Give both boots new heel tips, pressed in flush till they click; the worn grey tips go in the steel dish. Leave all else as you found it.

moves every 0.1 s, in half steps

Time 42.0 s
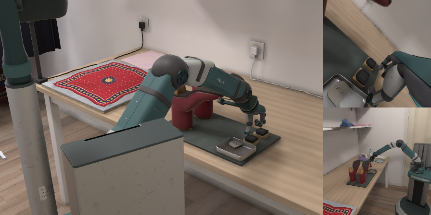C525 R579694606503600501570497571035t515512611i515582612m506543574e501604525

R530504501490500507500
R510502498497500502500
hold
hold
hold
Rt501498503i500503504m500500504
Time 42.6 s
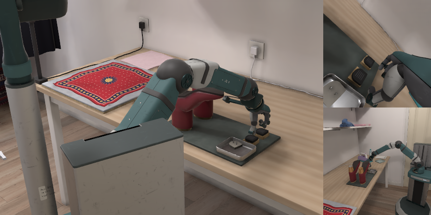C525 R582695606501600498570500571035t515512611i515582612m506543574e505608527

Rt502492509i502511510m499503521
Rt500484512i503519511m498524542
Rt500480509i504516508m498555545
Rt499484503i505508503m499553529
Ri504504501m500540509
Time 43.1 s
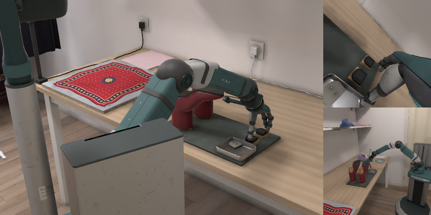C525 R582695606501600498570500571093t516490624i520602625m504594626e504608527

Ri502503499m500518500
hold
hold
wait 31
Rt500506501i500499500m500497500
Rt500517501i500490500m500488500
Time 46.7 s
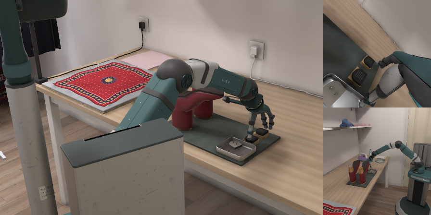C525 R582695606501600498570500571096t516489623i521601626m504605625e504608527

hold
Rt499514500i500493499m500488500
Rt499514500i500492499m500488500
Rt500508500i500489500m500488500
Rt500507500i500489500m500488500
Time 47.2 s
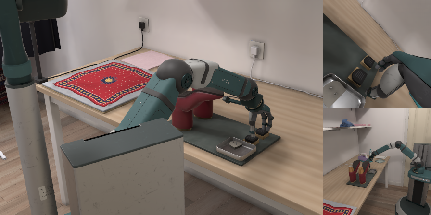C525 R582695606501600498570500571058t515513624i521586625m504586625e504608527

Rt500504500i501500500m500501500
Rt500501500i500498500m500498500
Rt500501500i500498500m500499500
Ri500498500m500497500
Rt500502500i500499500m500499500
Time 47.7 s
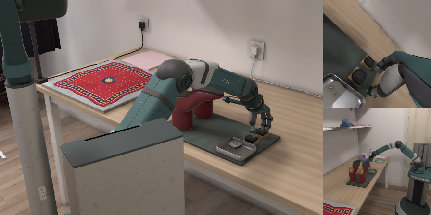C525 R582695606501600498570500571050t515515624i521580626m504581626e504608527

R498500501t500506500i500497500m500498500
R490508510t500500501i500499500m500499500
R476518522501498502500t500504500i500496500m500497500
R473528524501498502500t500497500i500499500m500498500
R479532519
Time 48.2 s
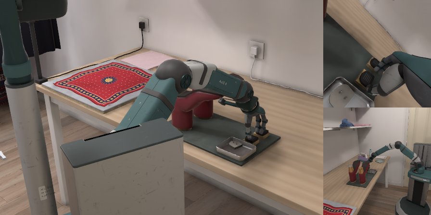C525 R578699609500600499570500572045t515518624i521577626m504578626e504609529

R488530511501500502500
R493526505
R498516501
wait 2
Rt500498500
Rt500502500i500496500m500496500
